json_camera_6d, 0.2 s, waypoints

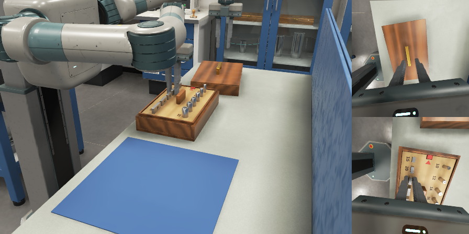R -10 -96 1108, 0 89 45, 93 16 -33, 16. L 198 -303 1309, 0 89 45, 97 11 -21, 32. Base. Camera 484, 0 -89 -45
{"right": {"position": [-0.010, -0.096, 1.108], "rotation": [0.365, -0.422, 0.830, 0.931, 0.164, -0.326], "gripper": 0.016}, "left": {"position": [0.198, -0.303, 1.309], "rotation": [0.235, -0.438, 0.867, 0.972, 0.107, -0.209], "gripper": 0.032}, "base": [0.000, 0.000, 0.000]}

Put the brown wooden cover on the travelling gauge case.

{"right": {"position": [-0.012, -0.119, 1.090], "rotation": [0.365, -0.422, 0.830, 0.931, 0.164, -0.326], "gripper": 0.016}, "left": {"position": [0.192, -0.280, 1.322], "rotation": [0.235, -0.438, 0.868, 0.972, 0.108, -0.209], "gripper": 0.032}, "base": [0.000, 0.000, 0.000]}
